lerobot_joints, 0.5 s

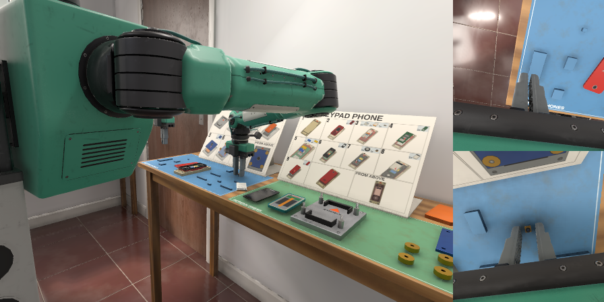R joints 88 23 -103 88 -91 76 75, 620 -72 16, 0 0 -100, -18 -98 0, 21. L joints 81 55 -82 93 85 -90 29, 623 358 88, 0 -1 -100, -14 -99 1, 3. Torso joints 573. Base. Camera -192 -579 305, 80 56 -21, 58 -82 3
{"right_j1.pos": 88.4, "right_j2.pos": 23.1, "right_j3.pos": -103.4, "right_j4.pos": 87.8, "right_j5.pos": -91.3, "right_j6.pos": 75.9, "right_j7.pos": 75.2, "right_grip.pos": 19, "left_j1.pos": 81.1, "left_j2.pos": 55.1, "left_j3.pos": -82.4, "left_j4.pos": 92.8, "left_j5.pos": 85.2, "left_j6.pos": -90.4, "left_j7.pos": 29.1, "left_grip.pos": 3, "t1.pos": 572.5, "forward.pos": 0.0, "left.pos": 0.0, "turn_left.pos": 0.0}

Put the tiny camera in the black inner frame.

{"right_j1.pos": 88.7, "right_j2.pos": 23.1, "right_j3.pos": -103.2, "right_j4.pos": 87.7, "right_j5.pos": -91.0, "right_j6.pos": 76.2, "right_j7.pos": 75.1, "right_grip.pos": 7, "left_j1.pos": 81.1, "left_j2.pos": 55.1, "left_j3.pos": -82.4, "left_j4.pos": 92.8, "left_j5.pos": 85.2, "left_j6.pos": -90.4, "left_j7.pos": 29.1, "left_grip.pos": 6, "t1.pos": 572.5, "forward.pos": 0.2, "left.pos": 0.2, "turn_left.pos": 0.0}
